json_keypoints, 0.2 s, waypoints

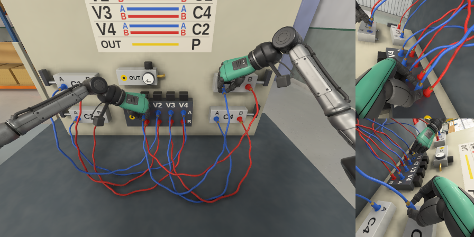R 651 -170 285, 57 -1 -82, 2 100 0, 2, tips 15 35 124, 16 58 126, 6 45 62, -10 43 55, -22 42 50. L 652 142 167, 56 1 -83, -2 100 0, 2, tips 17 -35 125, 16 -59 126, 7 -45 62, -10 -43 55, -22 -42 50. Base. Head 0 28. Camera 134 0 497, 84 0 -55, 0 -100 0
{"right": {"points": [583.2, -168.3, 384.1, 651.0, -180.7, 285.3, 651.3, -159.1, 285.2], "thumb": [15.2, 35.0, 123.9], "index": [15.6, 58.2, 126.2], "middle": [6.1, 45.0, 61.8], "ring": [-9.7, 43.5, 55.2], "little": [-21.9, 42.0, 50.3]}, "left": {"points": [585.6, 140.9, 266.5, 652.3, 152.8, 166.8, 652.6, 131.0, 166.8], "thumb": [16.6, -35.0, 124.6], "index": [15.6, -58.5, 126.5], "middle": [6.7, -45.1, 61.8], "ring": [-10.0, -43.5, 55.3], "little": [-22.1, -42.3, 50.4]}, "base": [0.0, 0.0, 0.000], "head": [0.001, 0.481]}

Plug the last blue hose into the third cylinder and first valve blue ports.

{"right": {"points": [583.5, -168.8, 384.6, 651.1, -179.8, 285.5, 651.3, -159.8, 285.4], "thumb": [16.4, 51.7, 117.8], "index": [18.7, 39.0, 119.0], "middle": [6.1, 45.1, 61.7], "ring": [-10.2, 43.8, 55.3], "little": [-21.4, 42.0, 50.3]}, "left": {"points": [584.2, 140.5, 265.8, 651.0, 152.5, 166.3, 651.6, 132.5, 166.3], "thumb": [17.6, -54.0, 117.6], "index": [19.2, -38.6, 119.1], "middle": [6.7, -45.1, 62.8], "ring": [-10.2, -43.3, 55.8], "little": [-21.7, -42.3, 50.4]}, "base": [0.5, -0.1, 0.000], "head": [-0.004, 0.481]}
